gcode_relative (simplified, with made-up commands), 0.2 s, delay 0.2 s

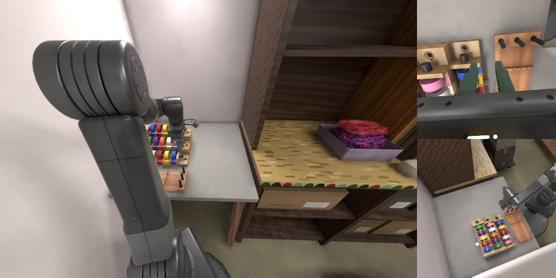R 421 -234 161, 0 0 -100, -81 58 0, 28. Base. Camera -97 -50 619, 66 -45 -60, -56 -83 0

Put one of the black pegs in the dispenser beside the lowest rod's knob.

G91 G1 X-35.9 Y22.0 Z-14.6
